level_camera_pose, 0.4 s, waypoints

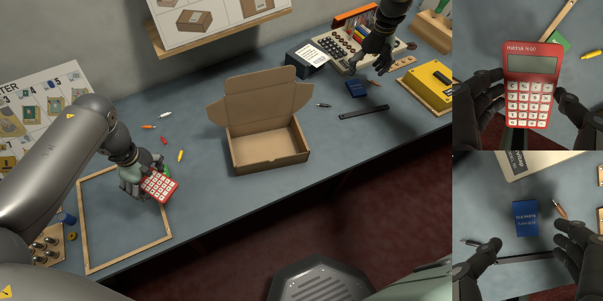R 407 663 688, 1 100 1, 99 -1 12, 70, tips 0 -45 145, 23 43 147, 0 43 147, -23 43 147. L -286 648 301, -1 100 2, 56 -1 83, 64, tips 0 44 145, 23 -38 146, 0 -38 146, -23 -37 146. Base. Camera 763, -9 85 51, 99 11 0
R602666422501600501599499512070t500500500i500500500m500500500r500500500 L428662325499600502556499583064t500500500i500500500m500500500r500500500 B500500500

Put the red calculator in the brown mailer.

R602666422501600501599499512071 L461661338498600505530495595050t500476496i500513498m500514498r500514498
